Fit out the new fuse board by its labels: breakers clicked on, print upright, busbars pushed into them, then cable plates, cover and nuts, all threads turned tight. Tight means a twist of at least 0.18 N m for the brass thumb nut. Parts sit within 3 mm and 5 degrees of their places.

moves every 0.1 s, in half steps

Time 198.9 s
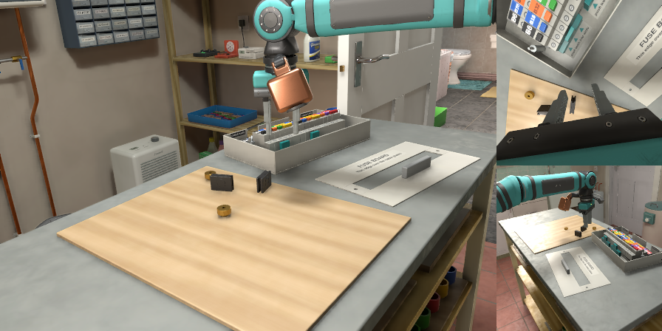C521 R515569475500600501599500488046

R444518400497554501500
R449528407497550501500
R463540431499538502500
R476546457499522502500
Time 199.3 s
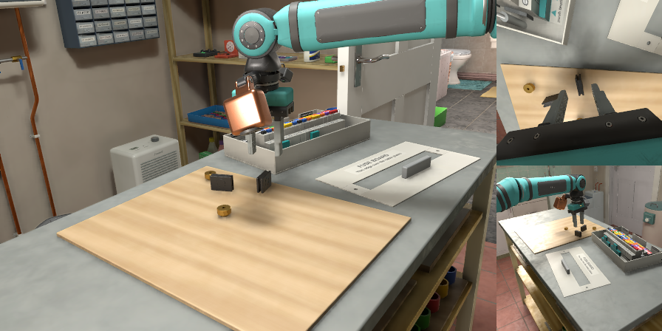C521 R506576460500600501592500460046

R490540481499510502500
R498526495
R503510499
hold
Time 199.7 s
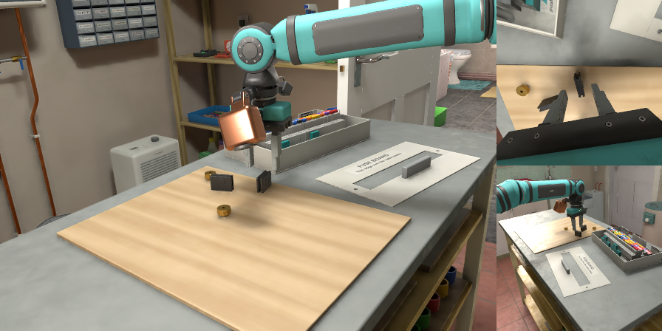C521 R505580458500600500591500458046

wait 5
R503496502
hold
hold
hold
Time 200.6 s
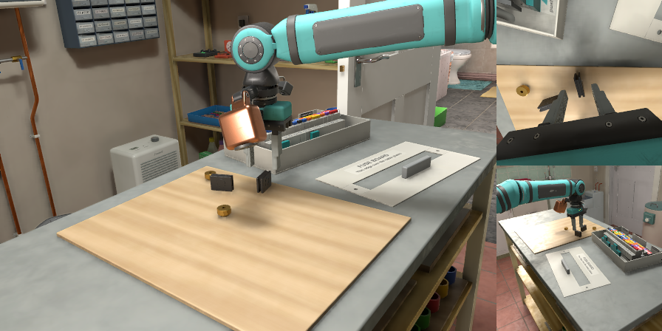C521 R505580459500600500591500458046

R503518499500500500482
R503538499
R503548499
R503538499
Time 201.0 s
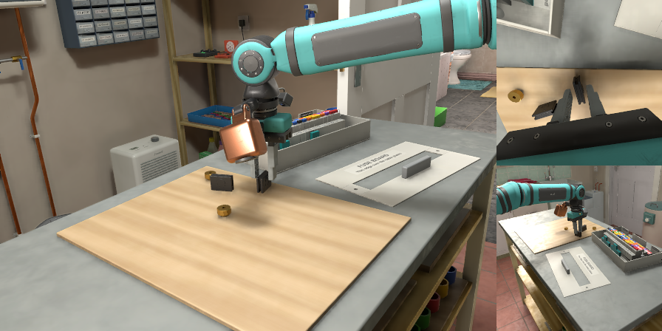C521 R505587459500600500591500458028

R503520499
hold
hold
hold
R503496502500500500472
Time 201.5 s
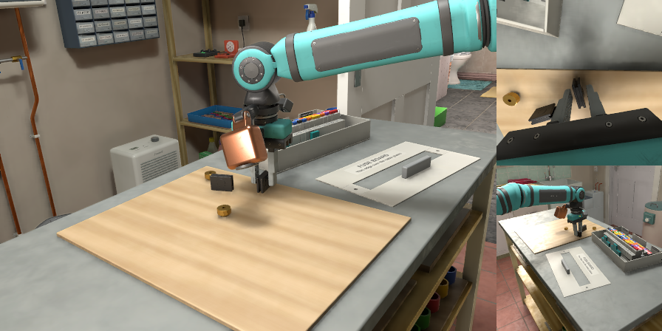C521 R505589458500600500591500458028

hold
hold
hold
R503494499
R503474499
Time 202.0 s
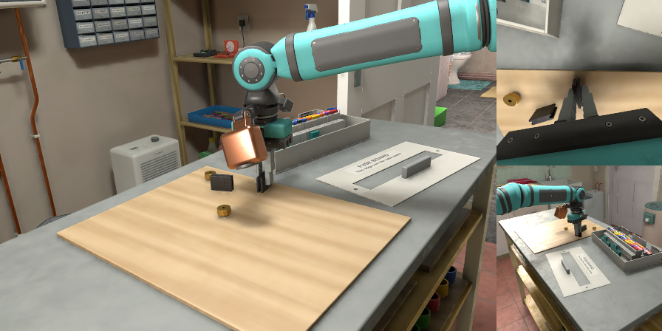C521 R505589459500600500591500458012

R502448501
R502414508500502500500
R501394519500504500500
R499396547500508500500
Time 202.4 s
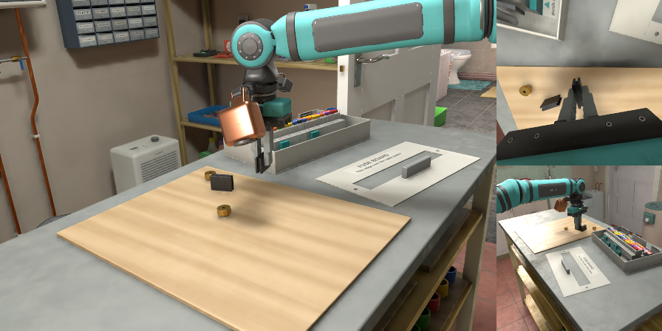C521 R505576460500600500590500457012

R497414579500514500500
R495448610500518500500
R494476625500522500500
R494494632500522500500
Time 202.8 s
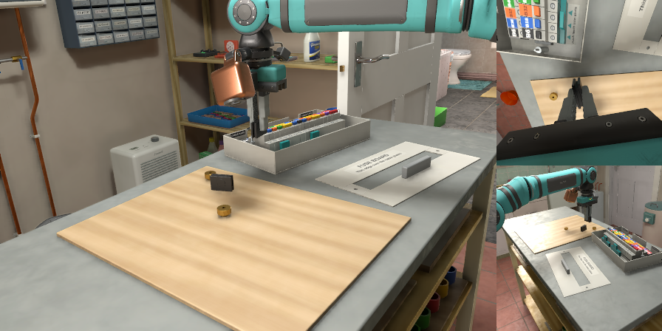C521 R504565477500600499585500448012

R493498634503522499500
R495498635503522499500
R493498634502524501500
R493498634502524501500
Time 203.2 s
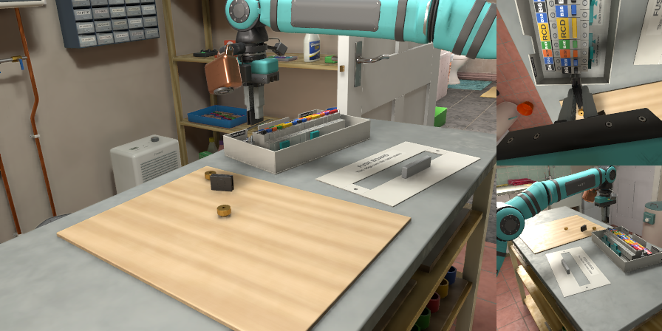C521 R502565502500600500577500436012

R493498634502522501500
R494506632500522500500
R495516623500522500500
R496536592500516500500
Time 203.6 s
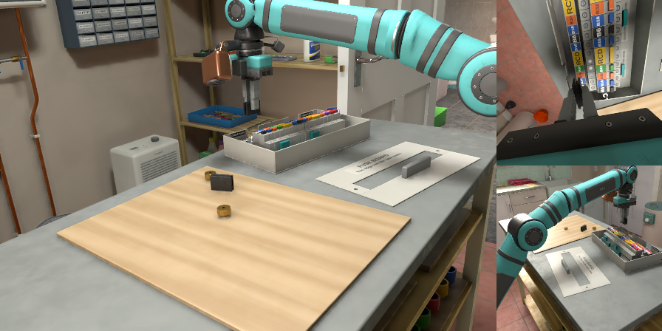C521 R501566526500600499567500426012

R500548557503510499500
R502540522
R503524506
R503510499
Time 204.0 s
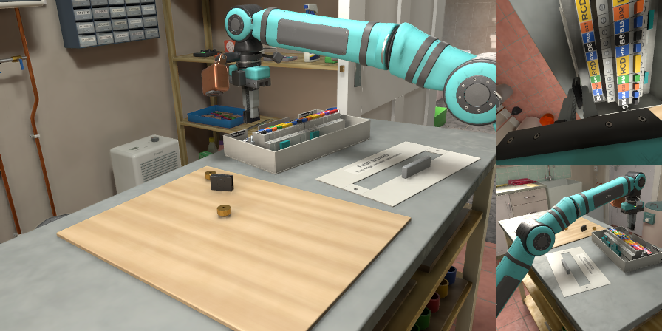C521 R500573533500600500563500423012

hold
hold
hold
R503508499508500491500
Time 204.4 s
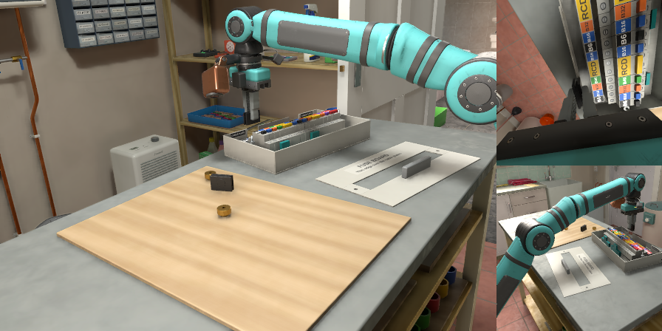C521 R500575533501600501564500423012

R503516502514500483500
R502520501513500485500
R503514499
R501506498
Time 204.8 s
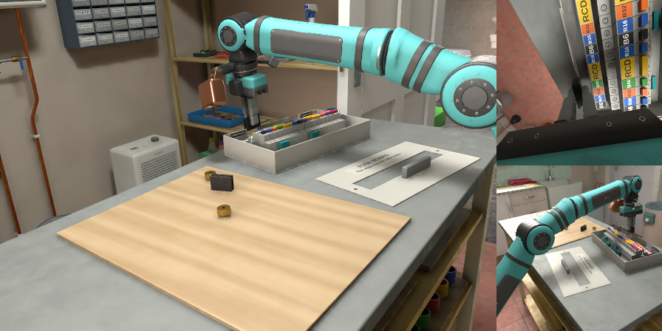C521 R500578534509599507564500423012

R499504497498500503500
R499502497491500511500
R503508499485500519500
R504514500487500515500
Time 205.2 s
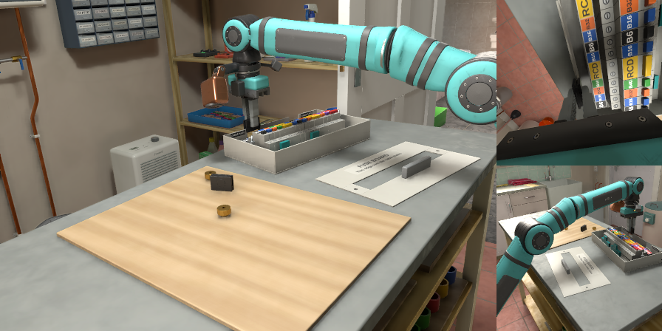C521 R500580533501600501563500423012

R503522502
R503524502
R504524500
R504518500
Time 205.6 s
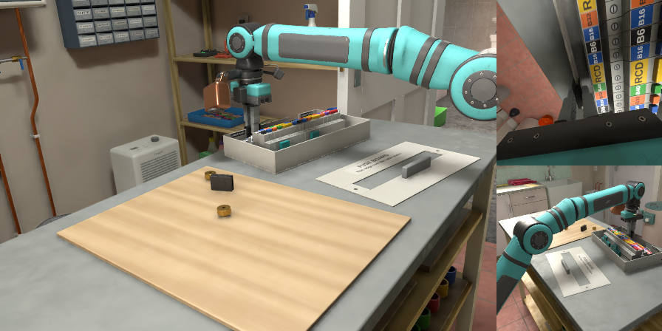C521 R500585533500600500563500423012

R503514499
hold
hold
R502502501499498502510
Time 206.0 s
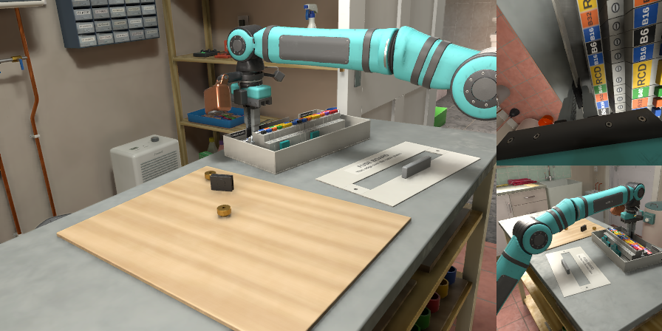C521 R500585533500600500563500423012

R502502501499498502509
hold
R504496498500500500500
R504492498
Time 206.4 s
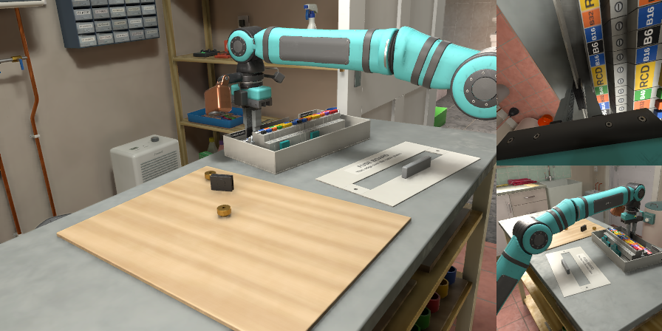C521 R500586534499600500564500423021

R503476499
R502454497500502500500
R497428480500508500500
R492418457500516500500
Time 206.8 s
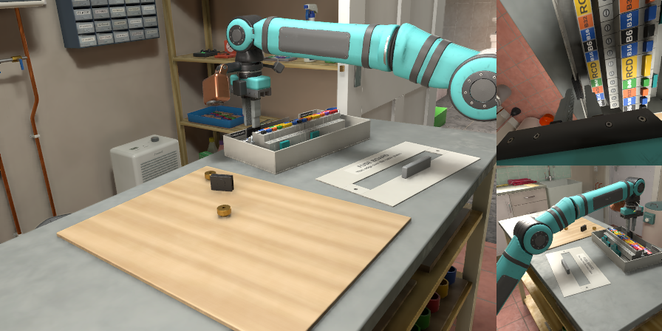C521 R500578532500600500562500421021

R485430425500528500500
R481452400500538500500
R476472383500546500500
R475484378500548500500
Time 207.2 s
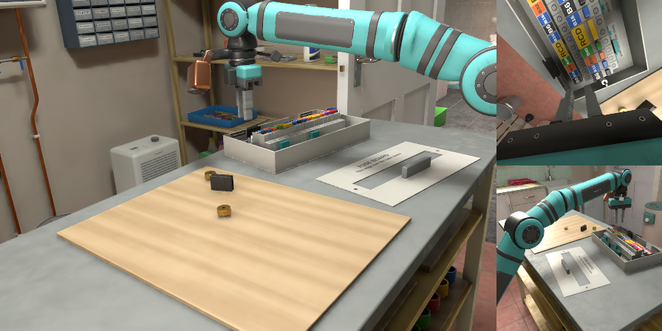C521 R496569514500600500541500409021

R475492378500548500500
R475496378500546500500
R477496379499546502500
R477498379499546502500
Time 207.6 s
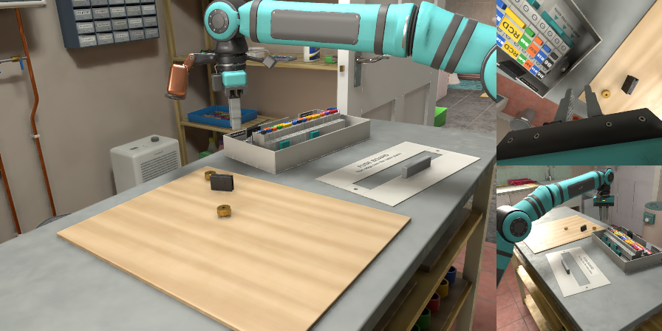C521 R491569491500600500512500401021

R477498379499546502500
R474504380500546500500
R475514382500546500500
R478528389500544500500
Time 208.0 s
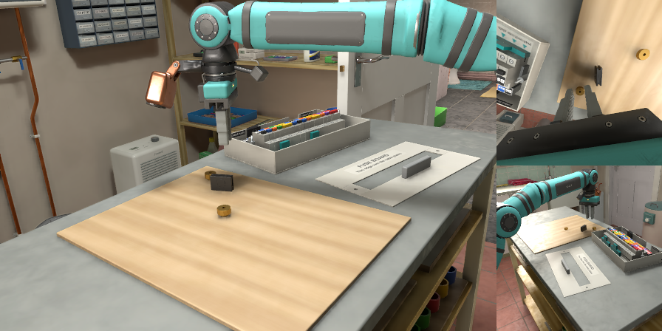C521 R486571469500600500482500402021

R485540416499532502500
R491548447499520502500
R498538478
R499526493
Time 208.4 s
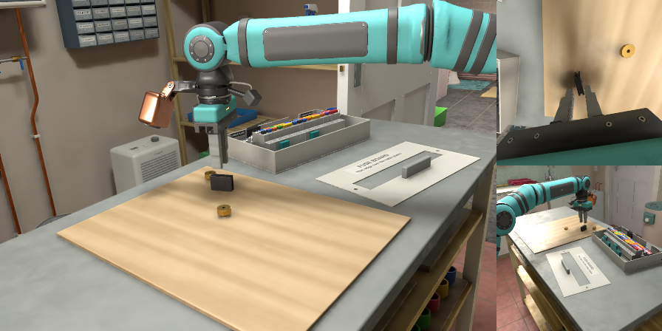C521 R483579460500600500470500405021

R503508499
R503502499500500500500
hold
hold
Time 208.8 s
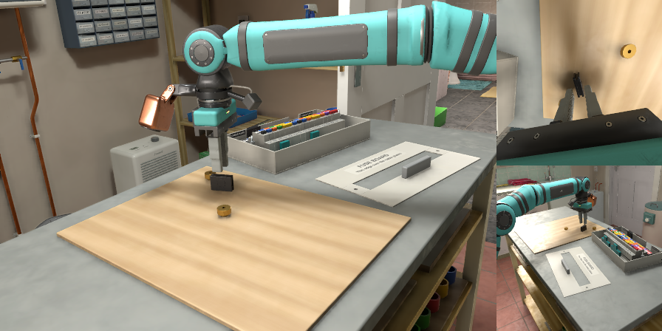C521 R483580460500600500470500405021

hold
R503518502500502500507
R503538502
R503546502
R503536499
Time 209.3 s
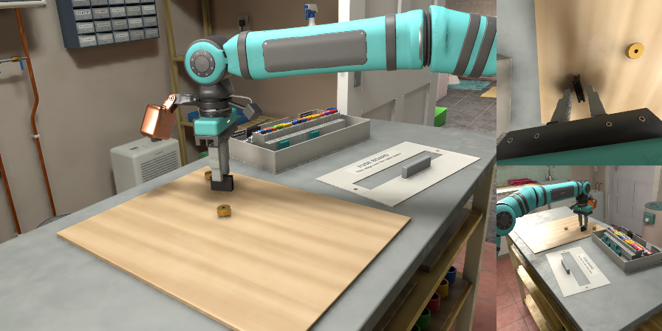C521 R484586460500600500469500405028

R503518499
hold
hold
hold
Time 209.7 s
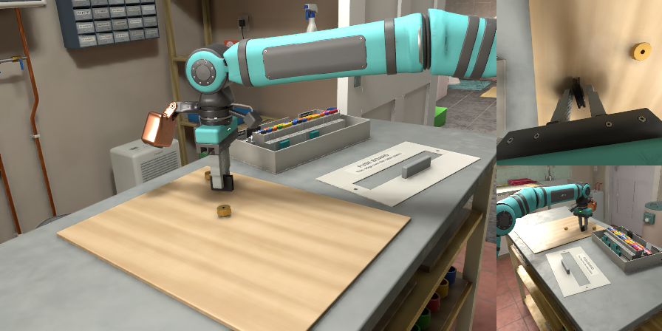C521 R484589460500600500469500405028

R502496501500500500472
hold
hold
hold
R503494499
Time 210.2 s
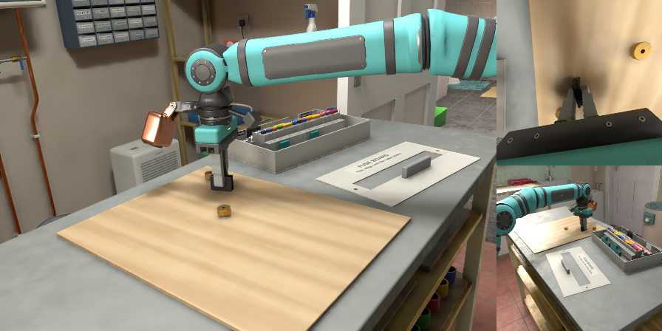C521 R483589460500600500469500405012

R503474499
R504450500
R508416507499498502500
R511396518499494502500
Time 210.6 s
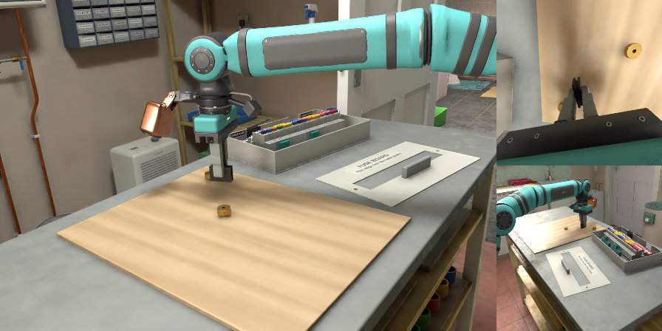C521 R484582460500600500469500405012

R522396542500488500500
R533412567500480500500
R546444593500474500500
R555472609500468500500
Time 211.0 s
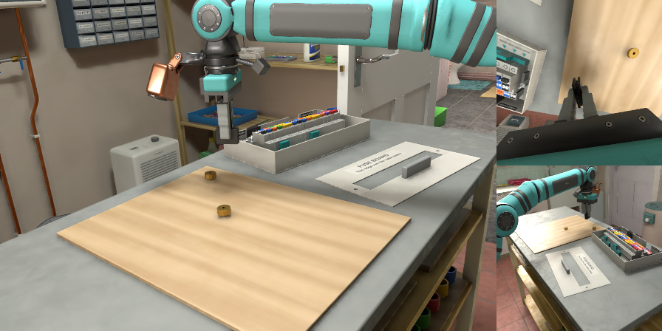C521 R487567469500600500478500402012

R559492616500466500500
R558498618500466500500
R558498618501466498500
R559498619501466498500
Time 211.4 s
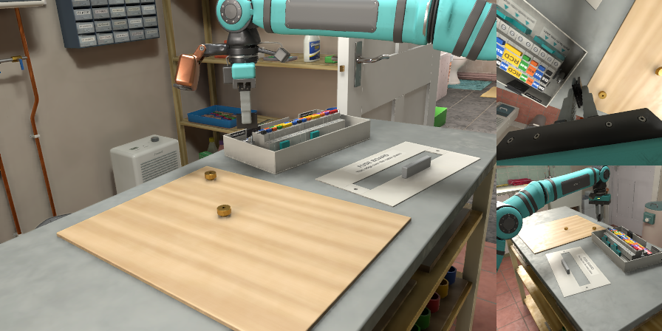C521 R499565492500600499502499400012

R559498619500466500500
R559496619500466500500
R558496618502466501500
R558498618502466501500
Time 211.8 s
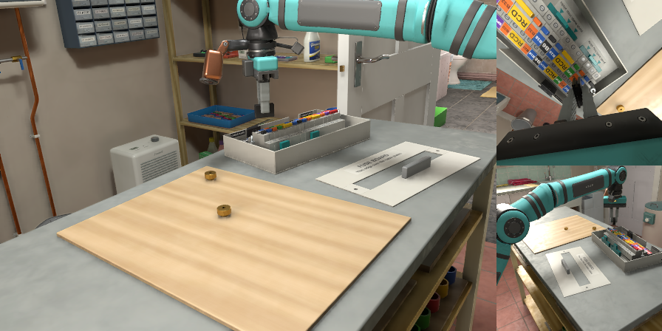C521 R509565514500600499524499403012

R558498618500466500500
R558498618501466498500
R558498618501466498500
R559498616503466499500
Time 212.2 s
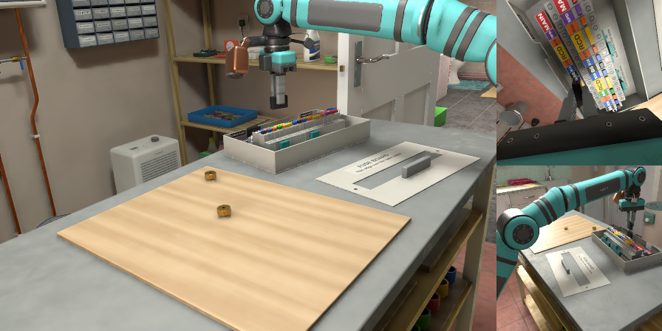C521 R519565536500600500545500411012

R559506616500468500500
R554516608500470500500
R541536583500476500500
R525548549
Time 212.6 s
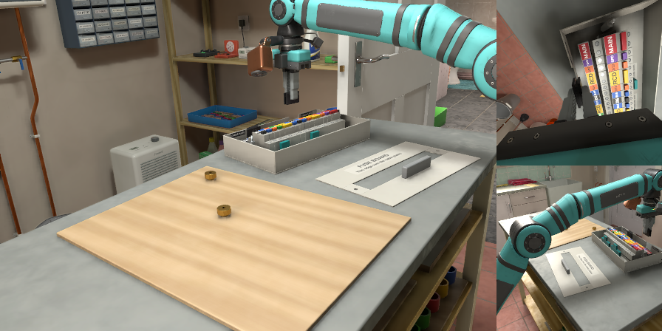C521 R529568556500600499561500421012

R512540519503494499500
R504526505
R501510498500498500500
hold
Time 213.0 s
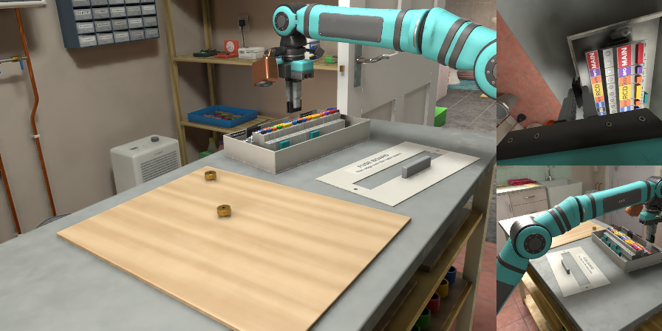C521 R530575558500600500564500423012

hold
hold
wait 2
R500498496
hold
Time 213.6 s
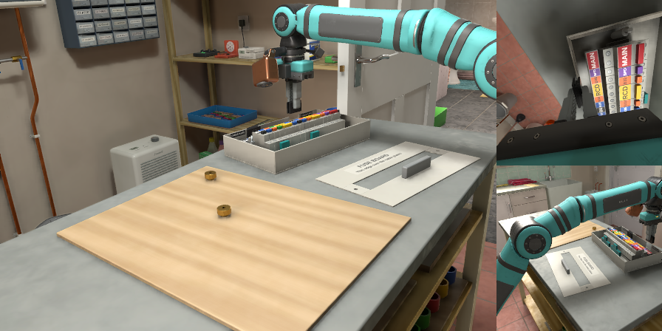C521 R530575558500600500564500423012

hold
hold
R499504497509500492500
R500510496517500482500
R498514495516500484500
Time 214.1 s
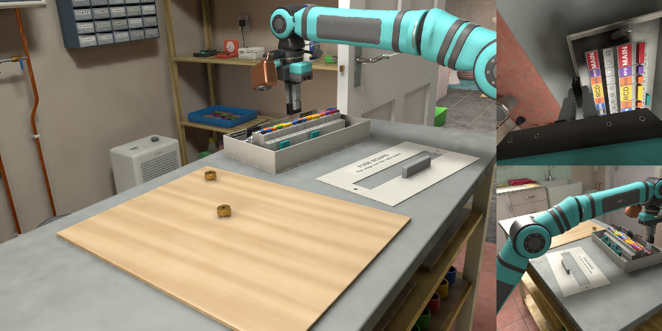C521 R530576558505600504564500423012

R500512496
R499508497
R499504497496500502500
R499504497490500510500
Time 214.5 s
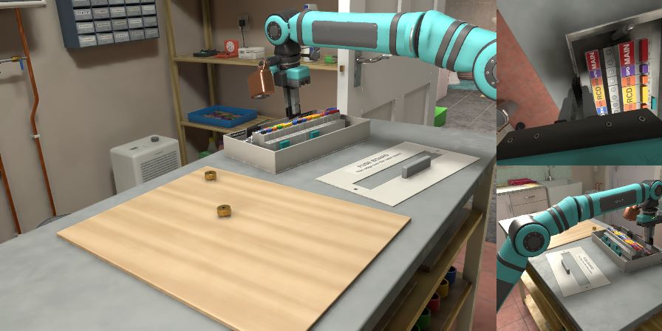C521 R530578557508599507564500423012

R503506499486500517500
R503514499488500516500
R503520499
R503524499
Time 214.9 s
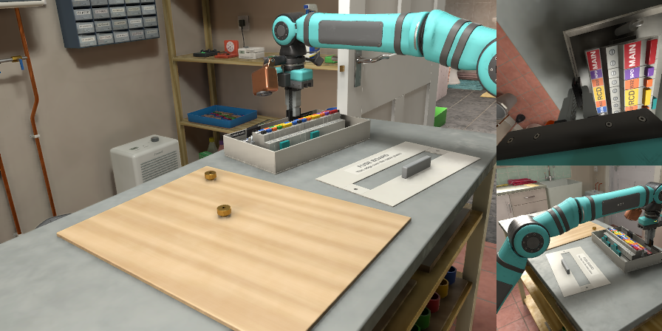C521 R530581557499600500564501423012

R501526498
R501520498
R501514498
hold
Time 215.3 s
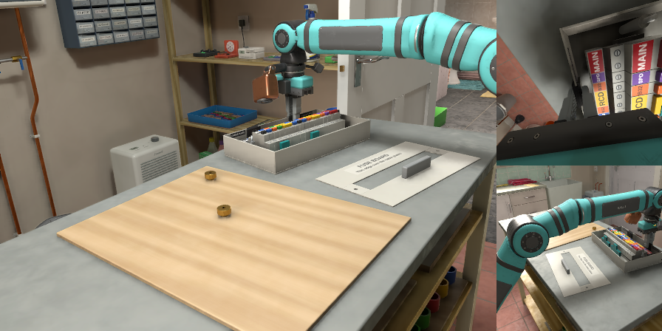C521 R530585557499600500564501423012

hold
R503502499498500499510
R503502499498500499509
hold
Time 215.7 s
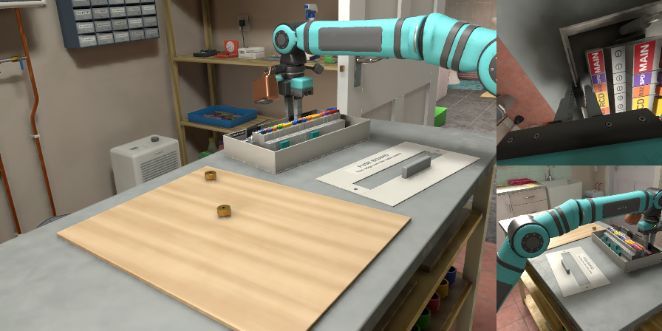C521 R530586558500600500564500423021

R501496498
R501490498
R501474498
R503452495
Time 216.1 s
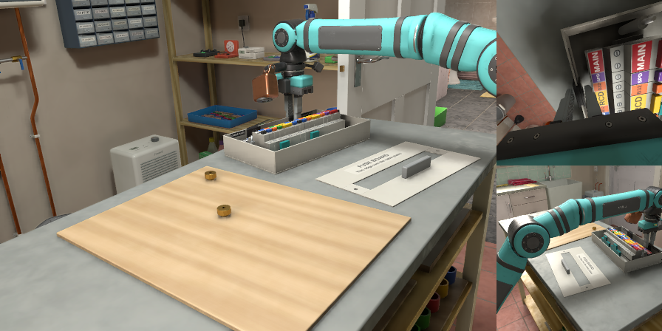C521 R530584558500600500564500423021

R515428478
R529418457
R549430429
R563452409
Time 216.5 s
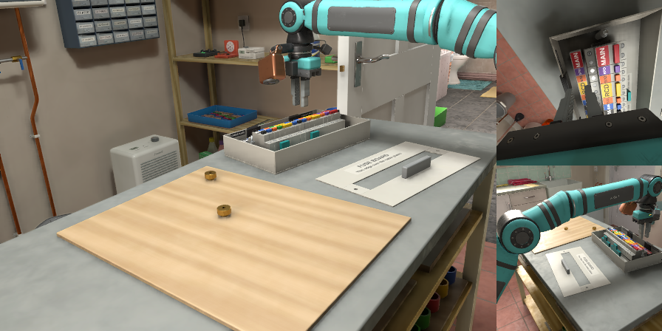C521 R536571549500600500564500423021

R572474396
R575486391
R575494391
R574496390
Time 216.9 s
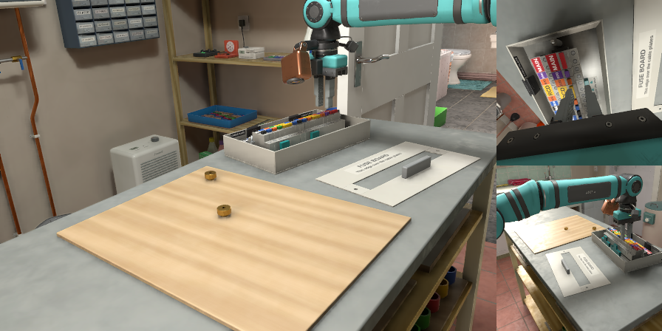C521 R549569529500600500564500423021

R575496391500500500500
R575496391
R575496391
R574498390
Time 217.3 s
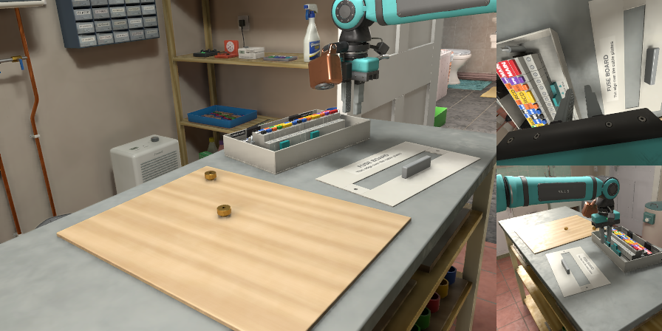C521 R562569509500600500564501423021

R574498393
R574498393
R574500393
R574506393
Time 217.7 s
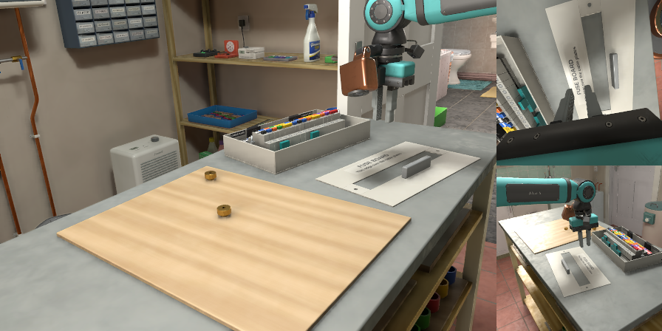C521 R576569490500600500564501423021

R572522396
R568538403
R549552429
R531556458
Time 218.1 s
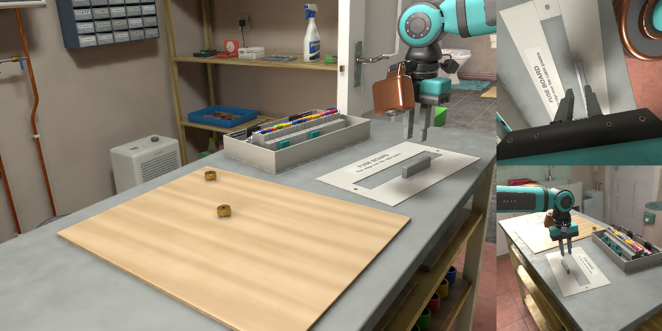C521 R587577474500600501564501423021

R512546484
R504530493
hold
hold
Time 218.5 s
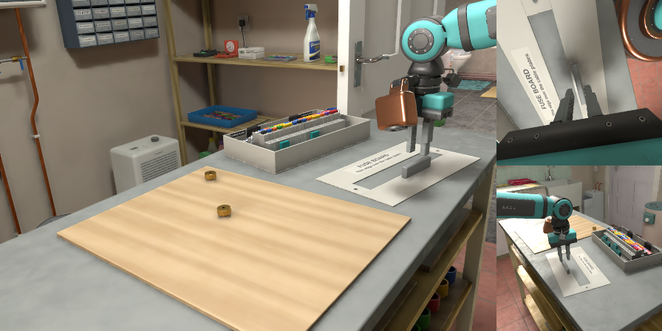C521 R587582473500600500564500423021

hold
R503516499500500500507
R503532499
R503538499
R501530498
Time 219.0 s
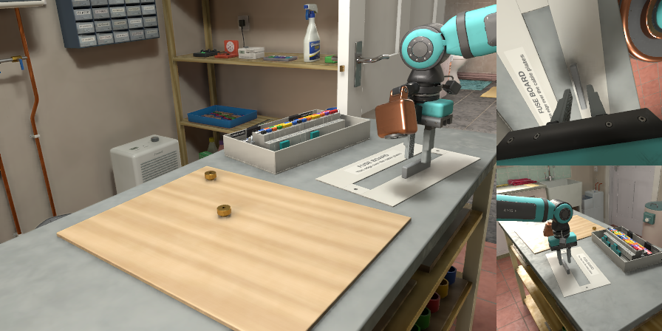C521 R588587473500600500564500423028

R501516498
hold
R503500499
hold
hold
